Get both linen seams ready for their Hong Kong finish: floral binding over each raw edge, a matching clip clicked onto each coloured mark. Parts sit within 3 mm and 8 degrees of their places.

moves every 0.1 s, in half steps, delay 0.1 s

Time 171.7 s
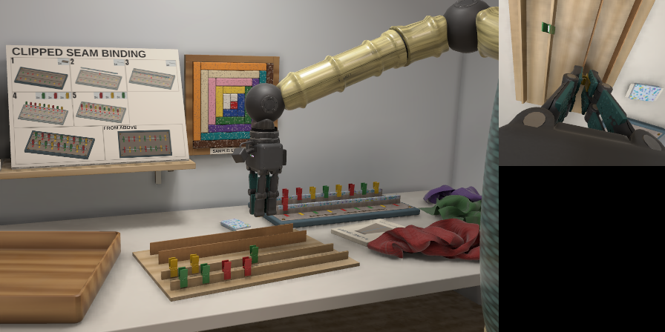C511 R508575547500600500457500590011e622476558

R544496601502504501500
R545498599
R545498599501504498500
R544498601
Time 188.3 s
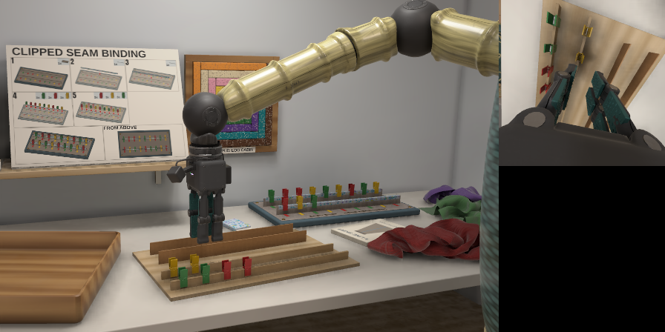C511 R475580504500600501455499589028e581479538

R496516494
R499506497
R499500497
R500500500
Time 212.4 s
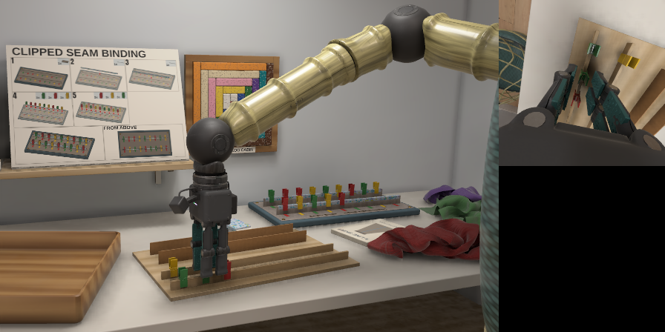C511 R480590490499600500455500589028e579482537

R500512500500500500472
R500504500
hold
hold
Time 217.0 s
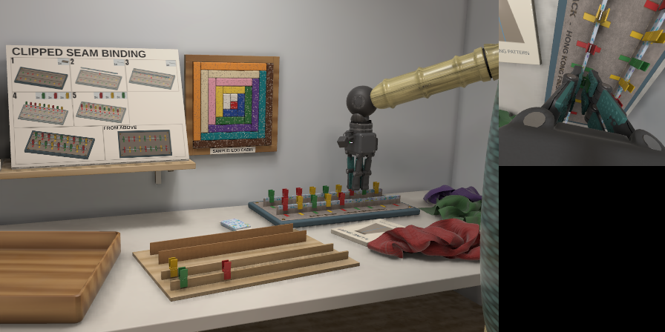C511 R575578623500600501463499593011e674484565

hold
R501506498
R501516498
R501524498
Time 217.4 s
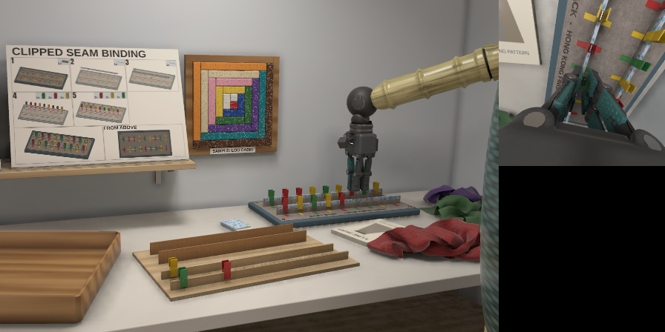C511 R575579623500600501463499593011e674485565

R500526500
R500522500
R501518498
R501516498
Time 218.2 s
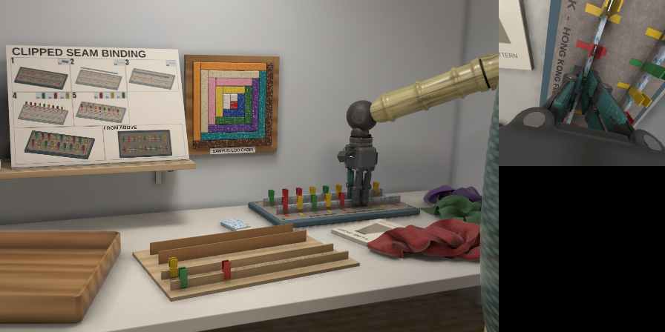C511 R575588623500600501463499593011e673489566

R501520498
R501522498
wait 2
R501514498
R501506498
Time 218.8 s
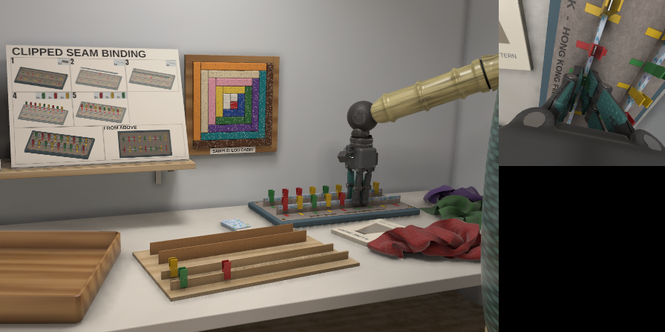C511 R575588623499600501463499593011e673490566

R501502498
R499498497500500500517
hold
hold
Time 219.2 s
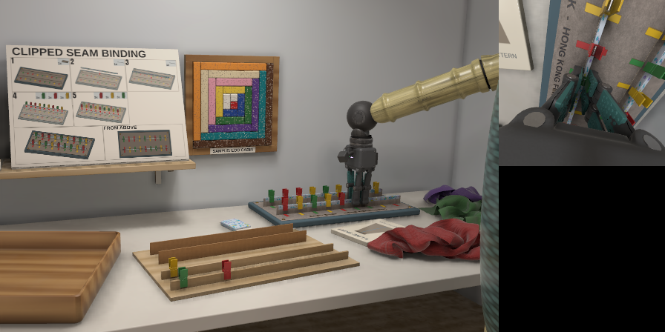C511 R575588623499600501463499593012e673489566

R500498500
R500496500
R500486500
R500476500
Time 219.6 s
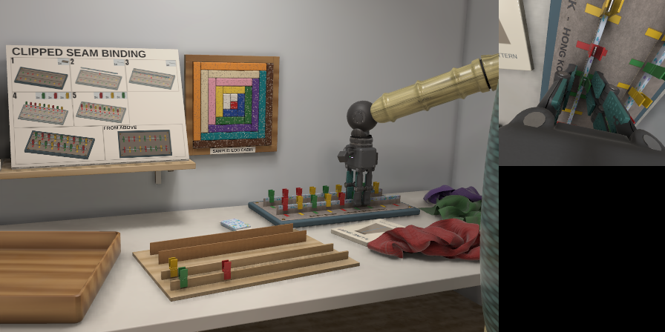C511 R575588623499600501463499593028e673489566

R498464499
R497458495
R486456480
R469460460
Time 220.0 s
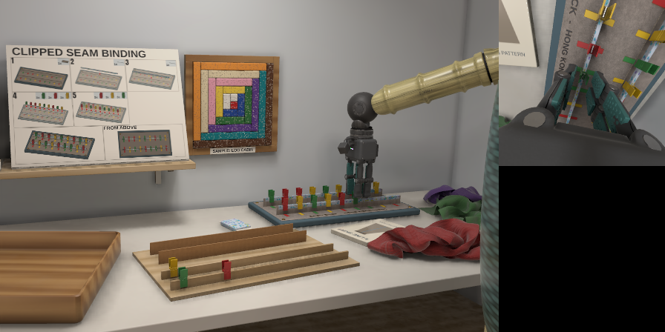C511 R575581623499600501463499593028e674486565

R445472431
R431486411
R422494400
R421500395498498499500
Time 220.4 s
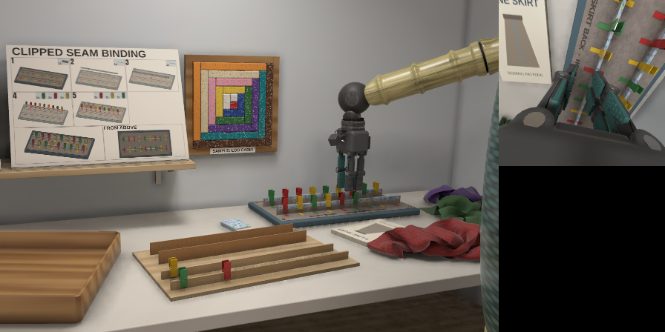C511 R565575610499600501463498593028e670480564

R419502395
R419502397498498499500
R419500397500496500500
R419500395e432494496
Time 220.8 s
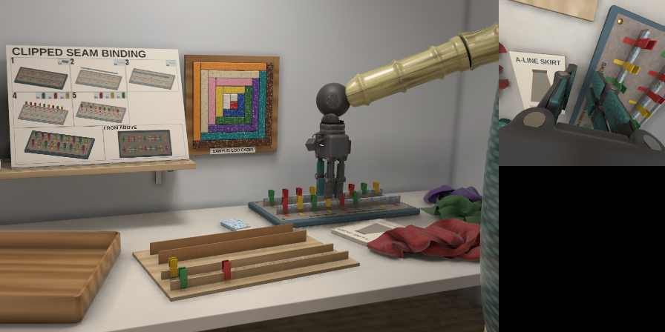C511 R548576587500600501462499592028e658476564

R421500395
R421502397497498501500
R419500397497496501500
R419500397
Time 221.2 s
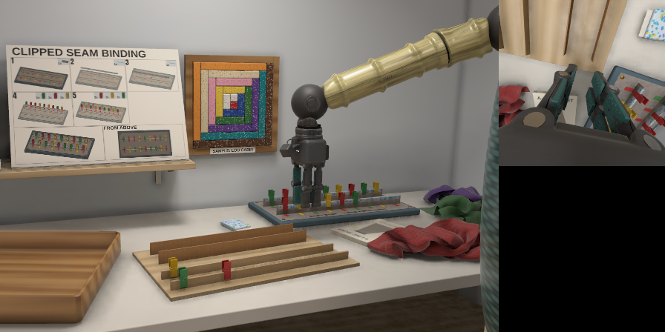C511 R528576562500600501460499592028e638474561

R421502395500498500500
R421502395500496500500
R421502395
R421502395499498502500
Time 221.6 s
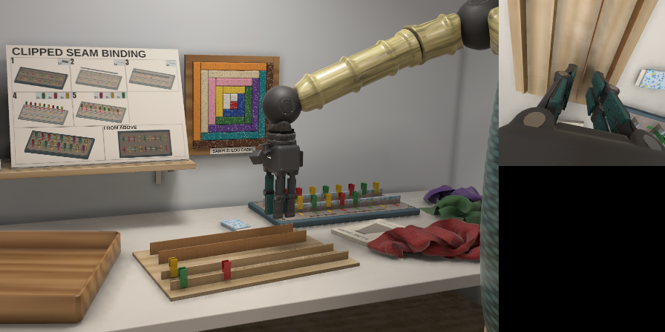C511 R513576542500600501458499591028e623473558

R421502397499498502500
R421500397
R421500397500498500500
R421502395500496500500
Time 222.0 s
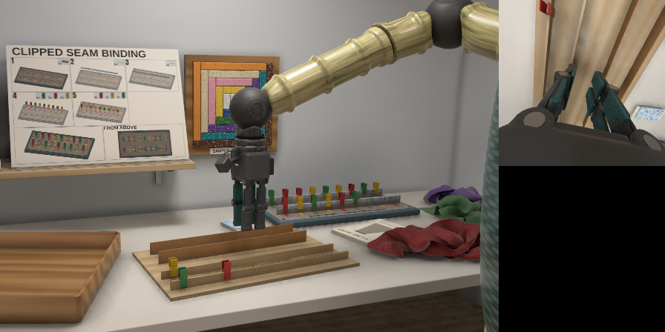C511 R496577520500600500457499590028e603473550

R421502395
R422504398499498502500
R429510409
R441516425
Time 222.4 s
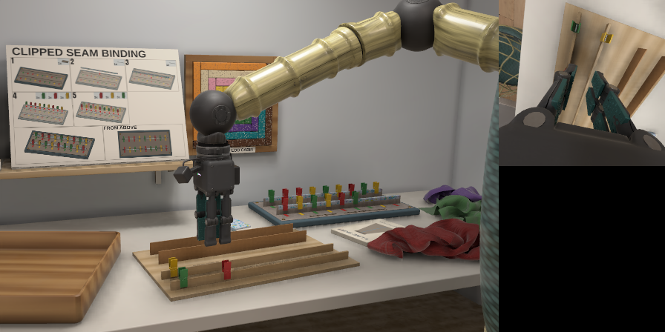C511 R479577497500600500455500589028e583476538

R463524452
R482526477
R494516494
R499504497
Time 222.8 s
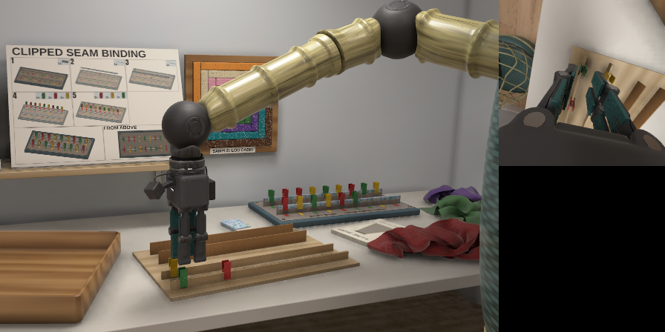C511 R470582486500600500455500589028e572480531

hold
hold
hold
hold
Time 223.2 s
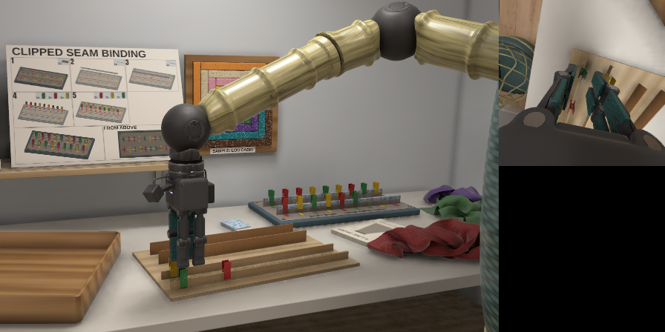C511 R470583485499600500455499589028e572480530

R502500501
R504500501
hold
hold
hold
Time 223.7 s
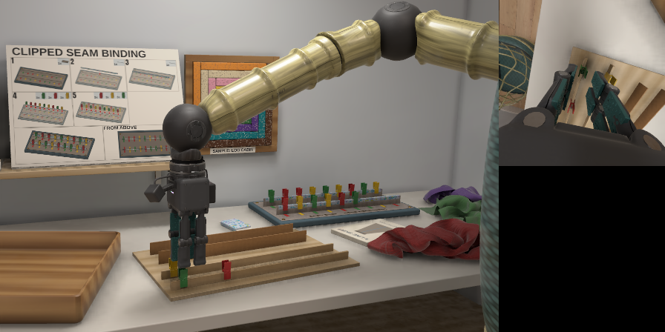C511 R470583486499600500455499589028e572480531

R499510497
R499520497
R501528498
R501532498
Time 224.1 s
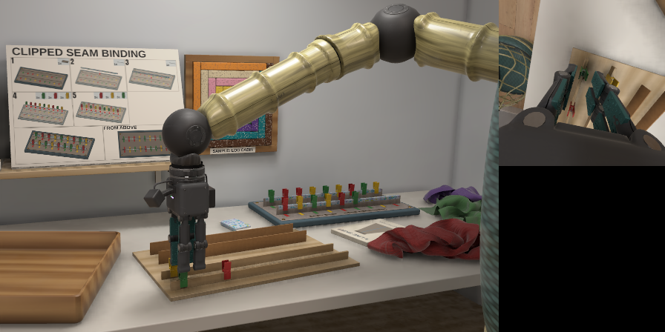C511 R470585485500600500455500589028e572481531

R500534500
R500530500
R500520500
R500512500499500502472
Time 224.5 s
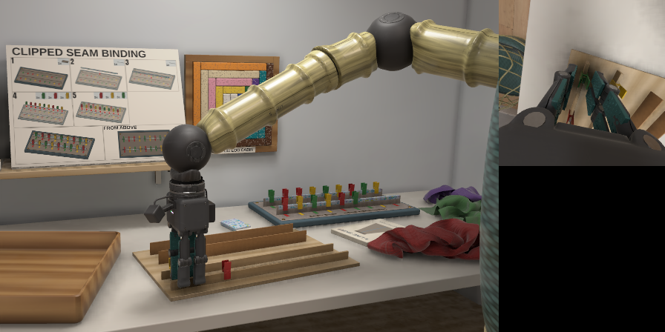C511 R470592485500600500455500589028e570485531

hold
hold
hold
R500498500
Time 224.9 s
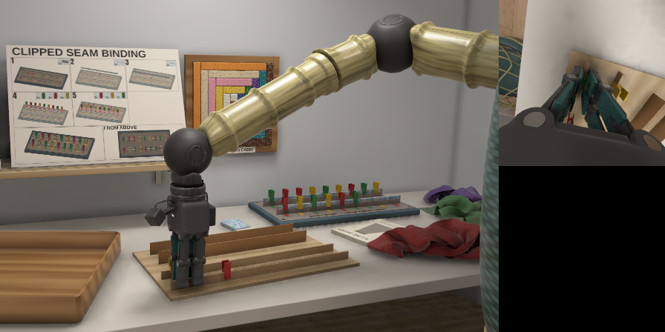C511 R470593485499600500455500589011e570486531

R500490500
R500476500
R501460498
R503448503
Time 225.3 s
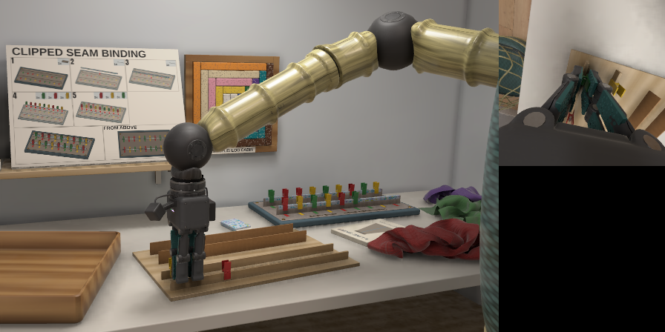C511 R470588485498600500455499589011e571484531

R520440523
R537440546
R560456573
R578476594
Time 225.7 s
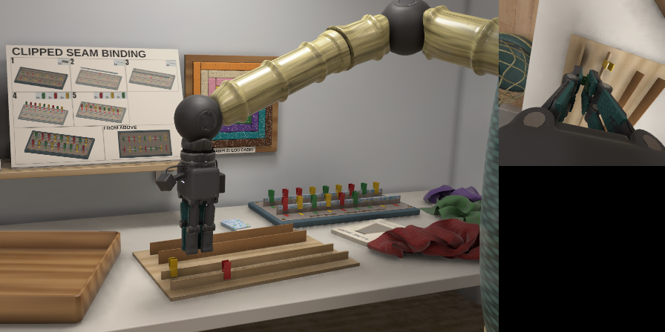C511 R478577495498600500455499589011e582476538

R585490605499502497500
R584496606
R587498605501502498500e596486547
R587500605
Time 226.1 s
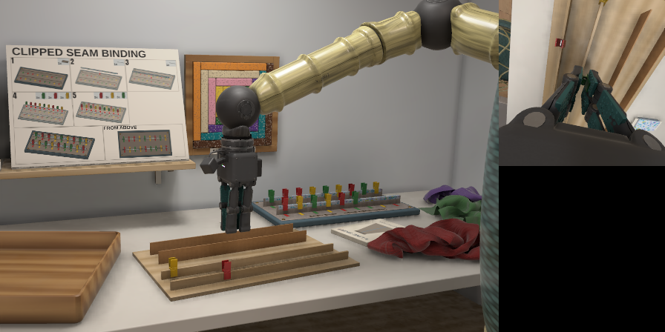C511 R494575514498600500456500590011e598474548

R587498605501502498500
R586500607
R584500606501504498500
R585498605
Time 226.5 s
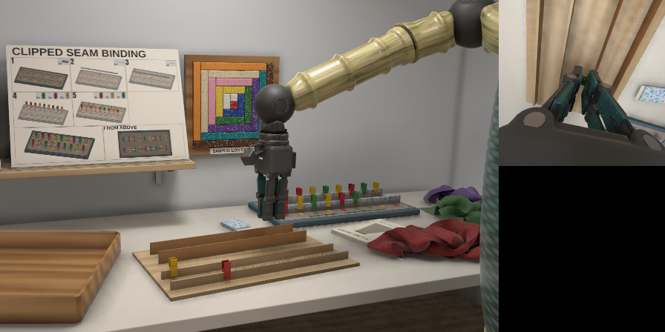C511 R513575538499600500457499590011e620472556

R586498603
R585498605500502500500
R585498605501504498500
R585498605501504498500
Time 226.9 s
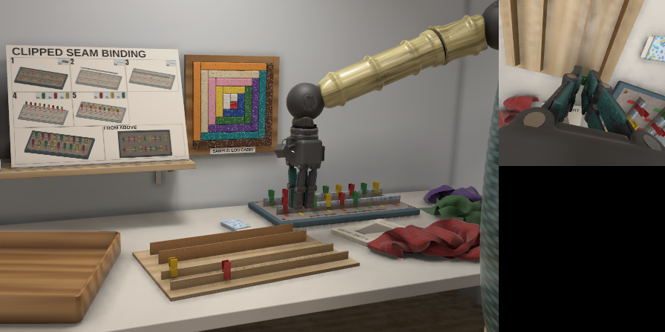C511 R533575563499600500459500591011e646474562

R583498604
R585498605502502501500
R587500605503502499500
R585498605501502498500
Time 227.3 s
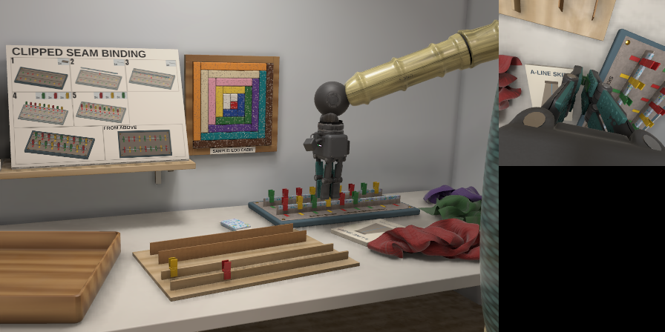C511 R550574583499600500461499592011e659475563

R583498604501502498500
R583498604
R585498605502502501500
R584500602502504501500
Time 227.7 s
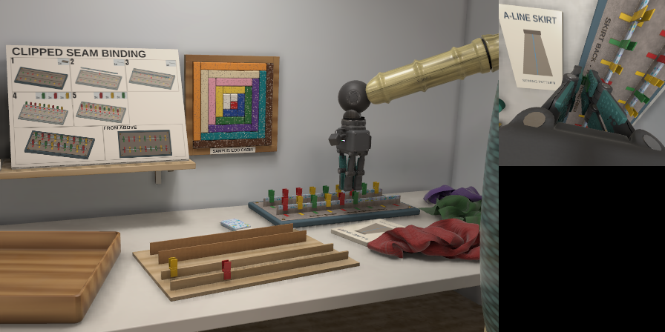C511 R570574609499600500462499592011e676480563

R576504593
R564510579
R542518552
R522522529
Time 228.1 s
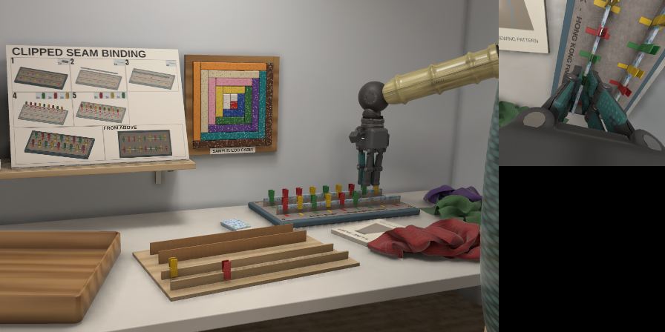C511 R584576625499600500463499593011e681483563

R507514511
R501504503
hold
hold
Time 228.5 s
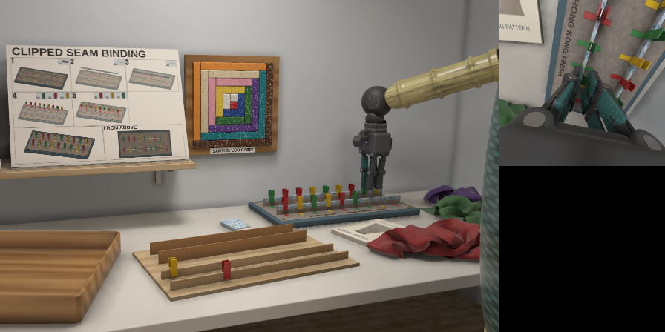C511 R586578628499600501463499593011e682485564

hold
hold
R496498499
R494498498
hold
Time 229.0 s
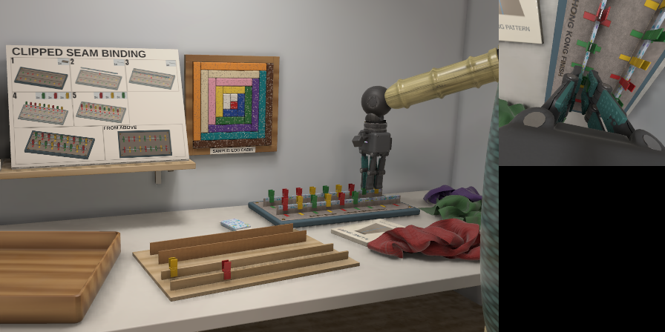C511 R585578628499600501463499593011e682485564

hold
hold
R501508498
R501518496
R501526496
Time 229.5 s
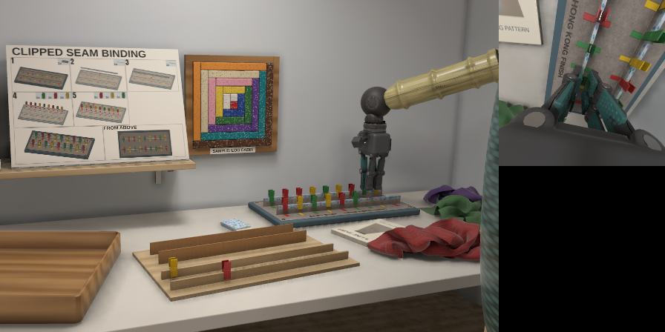C511 R585579627499600501463499593011e681485564

R501524498
R500520500
R498516499
R498516499
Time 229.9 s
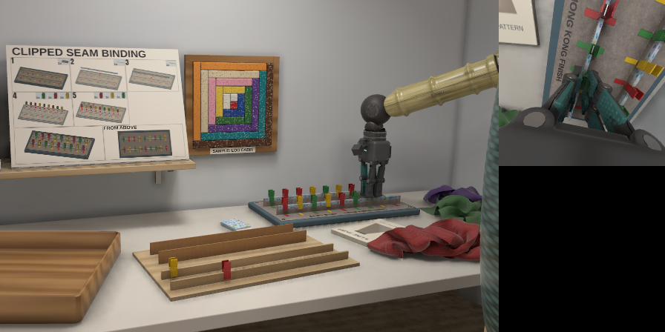C511 R586585627499600501463499593011e681487564

R498516499
R501518498
R501518498
R499516497
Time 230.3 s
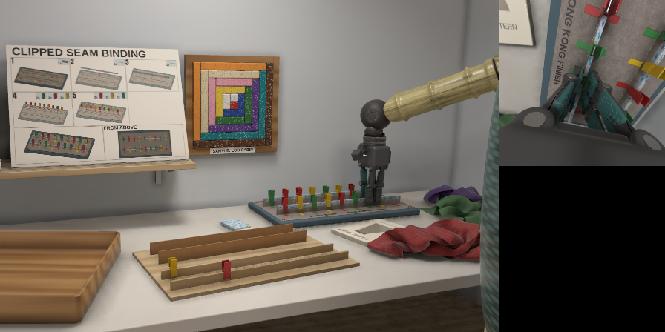C511 R586588627499600501463499593011e680489565

R498520499
hold
hold
R498514499
R498506499
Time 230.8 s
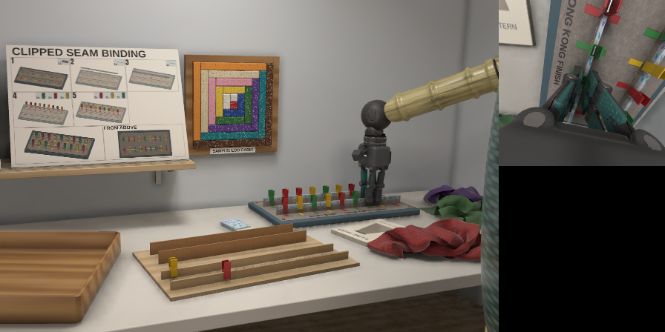C511 R586588627499600501463499593011e680489565

R498502499
R498498499501500498517
R501498498
hold
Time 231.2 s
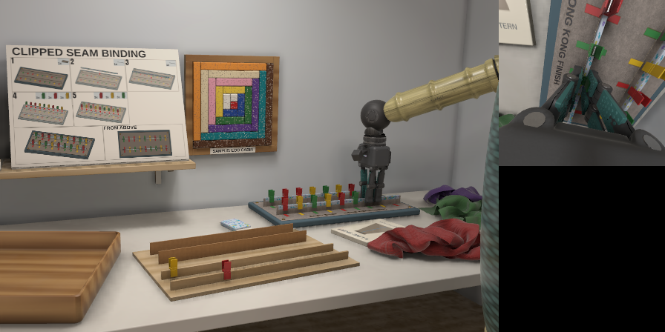C511 R586588627499600501463499593012e680489565

hold
R498496499
R498488499
R498476499
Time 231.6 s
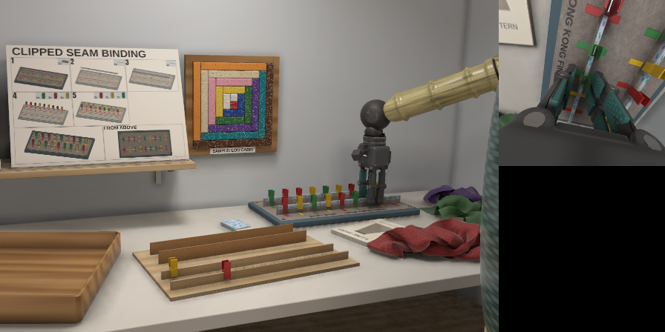C511 R586588627500600501463499593028e680489565

R500464500
R497456497
R481456481
R463464460
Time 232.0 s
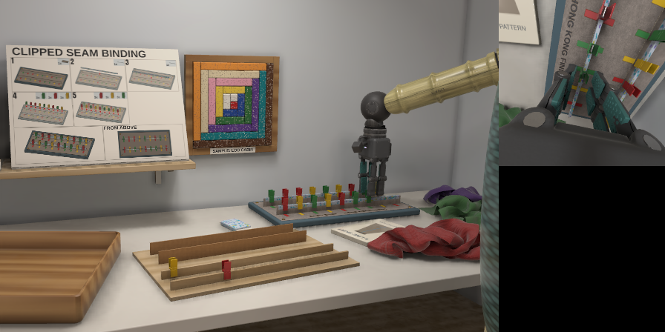C511 R585581627500600501463499593028e681485564

R438476435
R419486416
R410494404498498499500e452490505
R409498402
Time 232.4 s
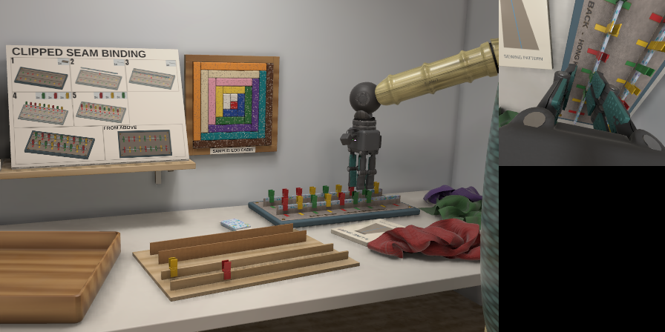C511 R573575614500600501463499593028e676480564

R409502402
R407502401500498500500
R406502403500496500500
R408500404
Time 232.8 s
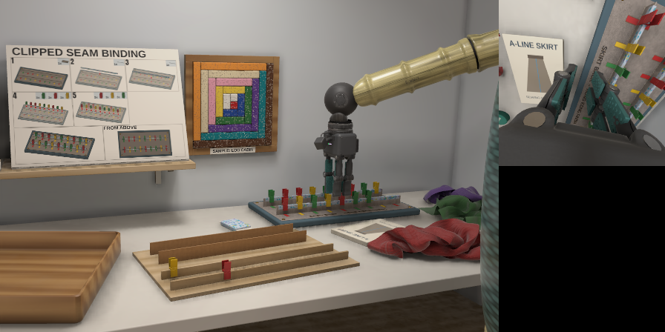C511 R551575590500600501461499592028e659477564

R410502404499498502500
R410502402499498502500
R409502402497496501500
R406500403
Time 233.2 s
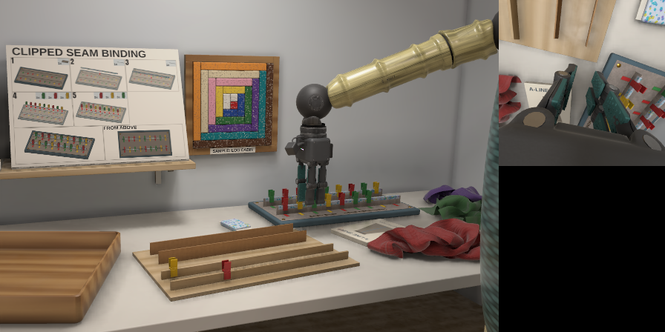C511 R534576572500600501460499592028e646475563

R408500404500498500500
R409502402500498500500
R409502402
R408502404499496502500
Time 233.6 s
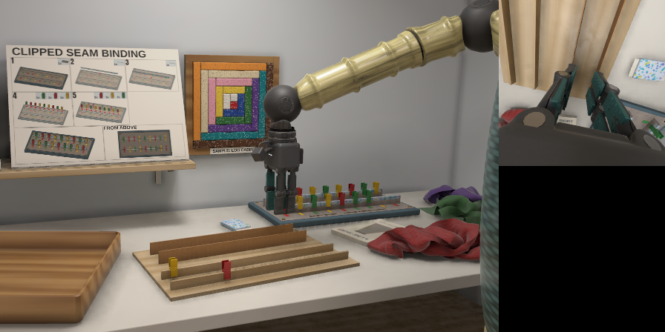C511 R514576551500600501458499591028e625474559

R408500404
R408500404
R409500402499498502500
R410502402
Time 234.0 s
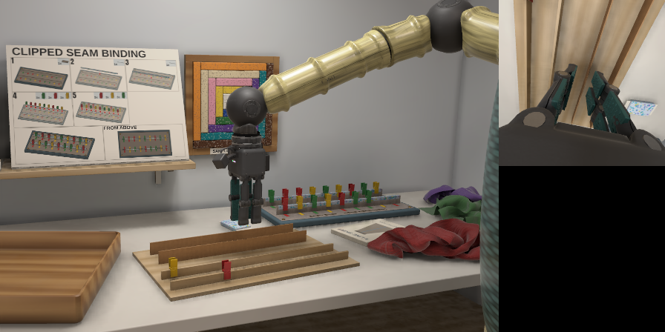C511 R494577530500600500457500590028e604475551

R410502404500498500500
R410502404
R419510414501498503500
R434518427
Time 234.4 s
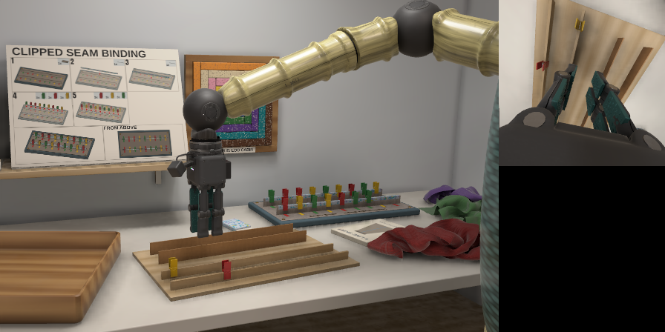C511 R474577509500600500455500589028e583479539

R456524454
R478526478
R492516493
R499504497
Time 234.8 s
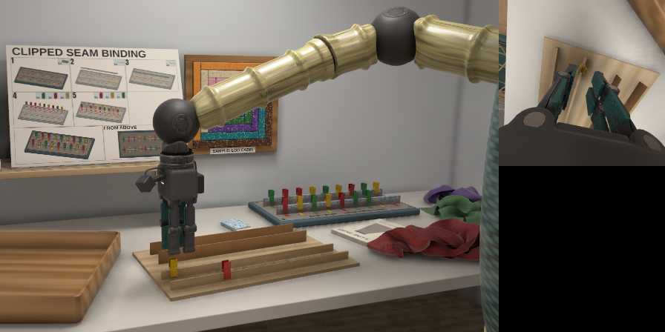C511 R464582498500600501455499589028e572483531

hold
hold
R501500503
hold
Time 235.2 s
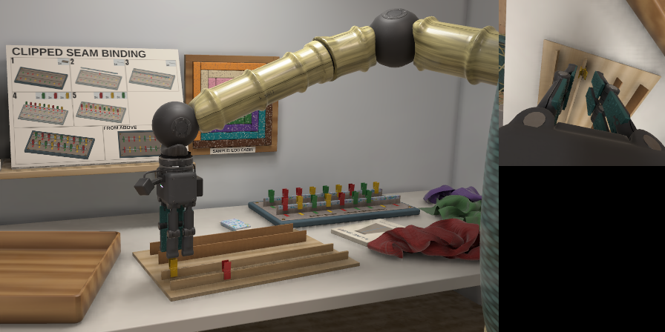C511 R463583498499600501455499589028e572484531

R502500501
R504500501
hold
hold
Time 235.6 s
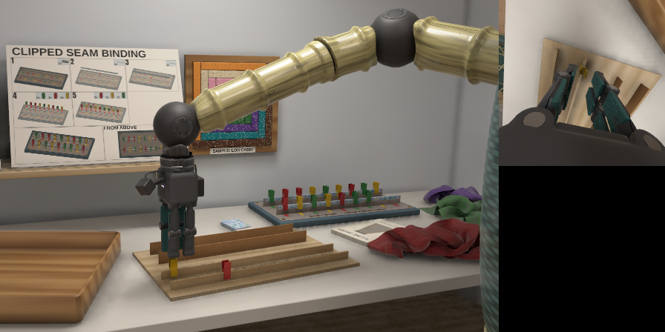C511 R464583498499600501455499589028e572483532

R500500500
hold
R500504500
R499512497
R499520496498500499500
R499530497
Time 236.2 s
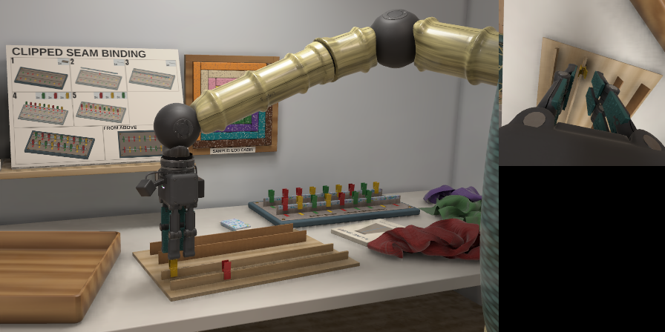C511 R464584498499600501455499589028e572484532

R500534500
R501534498
R500526500
R500518500
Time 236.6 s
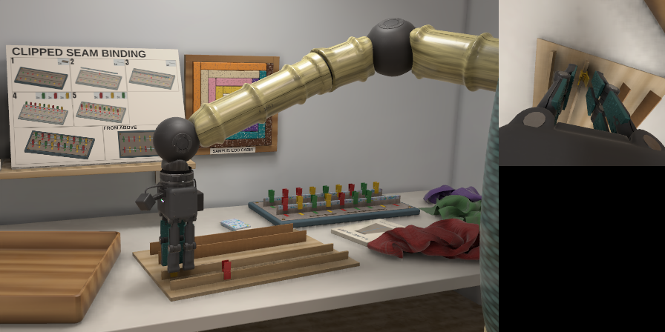C511 R464591498499600500455500589028e571489532

R502510501500500500472
hold
R500500500
hold
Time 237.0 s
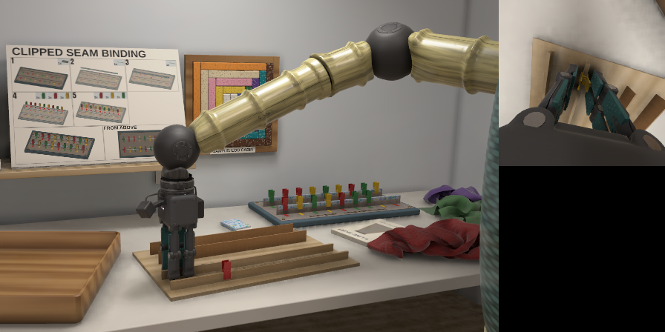C511 R464593498499600500455500589016e570490532

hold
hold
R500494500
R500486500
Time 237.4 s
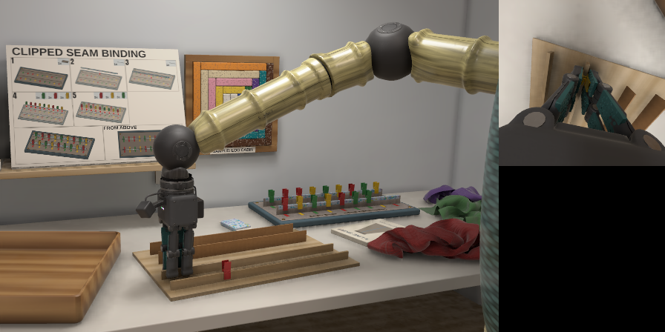C511 R464593498499600500455500589011e570490532

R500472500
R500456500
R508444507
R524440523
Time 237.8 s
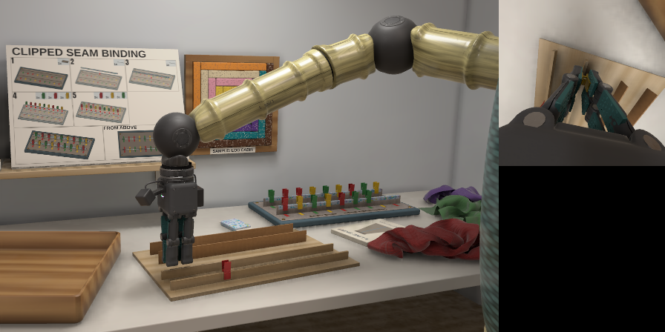C511 R464586498499600500455500589012e571487532

R546446545
R569462572
R586480588
R591492592501502498500e592476554
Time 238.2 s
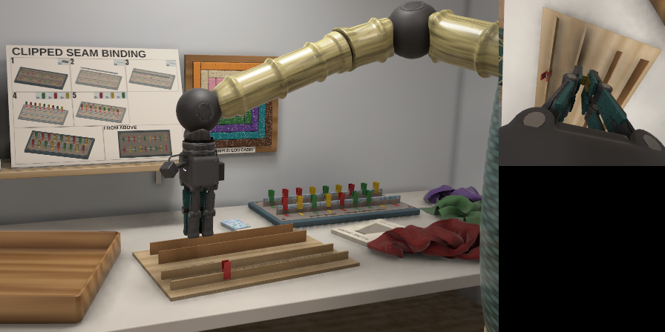C511 R475576509499600500455499589011e582479539

R590496591e590478547
R591498592501502498500
R593500594
R593498594498504499500
